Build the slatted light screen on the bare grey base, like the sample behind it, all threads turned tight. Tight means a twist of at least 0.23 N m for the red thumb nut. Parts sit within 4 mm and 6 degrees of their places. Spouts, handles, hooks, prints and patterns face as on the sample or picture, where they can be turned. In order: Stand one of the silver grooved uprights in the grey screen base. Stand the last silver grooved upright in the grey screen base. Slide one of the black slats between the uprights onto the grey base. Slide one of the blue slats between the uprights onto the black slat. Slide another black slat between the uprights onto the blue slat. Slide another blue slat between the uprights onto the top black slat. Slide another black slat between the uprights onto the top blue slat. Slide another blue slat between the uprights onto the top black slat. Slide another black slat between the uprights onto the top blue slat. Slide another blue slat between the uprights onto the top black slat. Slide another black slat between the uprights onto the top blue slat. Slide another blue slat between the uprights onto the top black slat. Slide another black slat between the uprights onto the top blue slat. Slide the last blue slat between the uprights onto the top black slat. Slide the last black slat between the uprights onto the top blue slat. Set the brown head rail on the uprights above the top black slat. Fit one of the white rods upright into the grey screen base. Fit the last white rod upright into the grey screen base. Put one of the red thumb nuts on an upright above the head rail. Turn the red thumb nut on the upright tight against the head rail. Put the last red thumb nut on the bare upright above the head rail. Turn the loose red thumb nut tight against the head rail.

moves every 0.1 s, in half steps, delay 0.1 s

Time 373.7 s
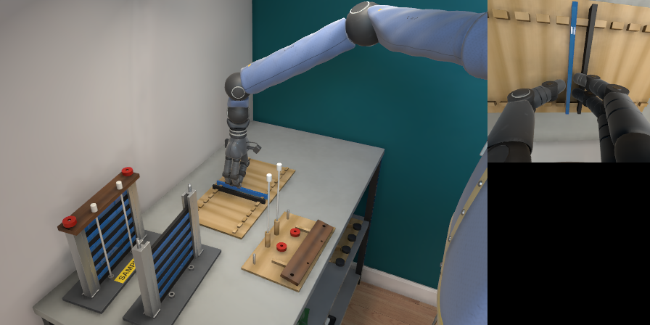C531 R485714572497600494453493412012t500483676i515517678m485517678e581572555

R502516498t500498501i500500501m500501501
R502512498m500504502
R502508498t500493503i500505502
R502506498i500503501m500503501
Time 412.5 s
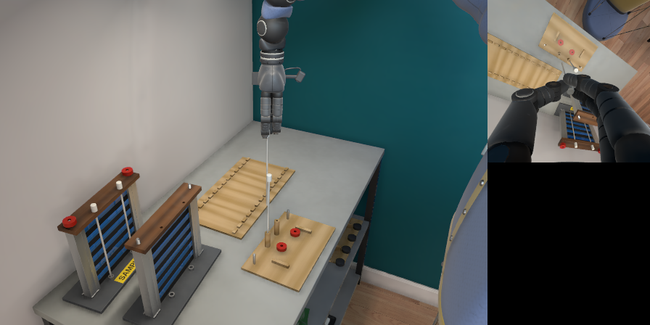C531 R507626505498599489496489401000t500489675i515499673m485516678e607518557

R423434448498514500500e429466471
R421434448500516500500e429466469
R420434446500516500500e429450459
R420434444500516502500e433434448
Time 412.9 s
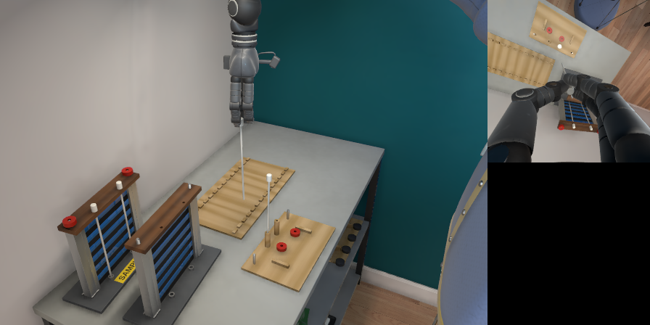C531 R490613494497599488485488402000t500489675i515499673m485516678e591508550

R420432444500514502500e437444449
R420432446498514502500m500474488e436462453
R418432447498516502500e436470453
R419434449498516502500e436472451
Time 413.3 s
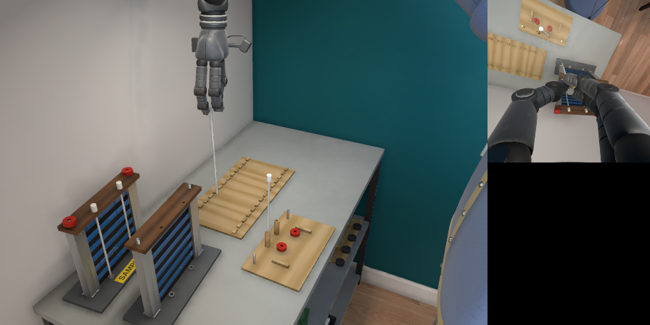C531 R472598483496599488474488404000t500489675i515499673m485516678e576495538

R423438448500514502500e440462442
R430446456500514502500e452452440
R445460468498514502500e463468454
R468490482
